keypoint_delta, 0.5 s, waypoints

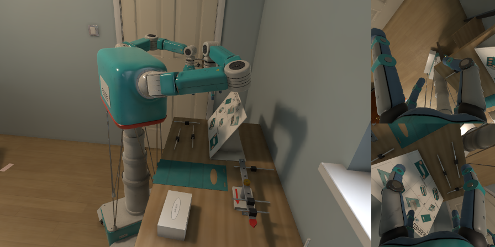R 131 449 1145, -1 100 0, -29 0 96, 126, tips 0 -73 123, 72 0 123, 0 72 123, -72 0 123. L 49 561 1598, 0 100 0, 100 0 0, 54, tips 0 34 123, 96 0 109, 0 -34 123, -95 0 110. Base. Camera 780, 2 49 87, 100 -5 0

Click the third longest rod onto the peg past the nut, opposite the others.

R499500500501500499501499499 L499500500506500500497500500t500500500i500500500m500500500r498500498 B462502490
